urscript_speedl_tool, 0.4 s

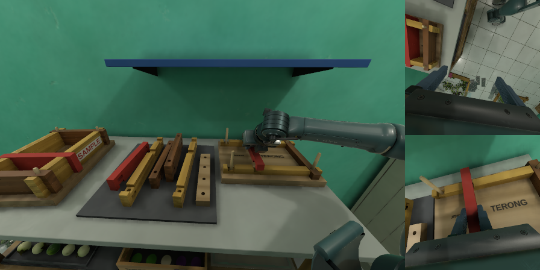R 197 308 481, 3 75 67, 100 0 -5, 23. L -534 84 86, 1 100 0, 6 0 -100, 110. Base. Camera 1240, 0 47 88, 100 0 0

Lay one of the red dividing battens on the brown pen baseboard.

speedl(in_tool([-0.017, 0.000, 0.017, -0.01, 0.00, 0.02]), a=5) # right
rq_move(254) # right
speedl(in_tool([0.000, 0.000, 0.000, 0.00, 0.00, 0.00]), a=5) # left
rq_move(0) # left
set_base([0.000, 0.000, 0.000])
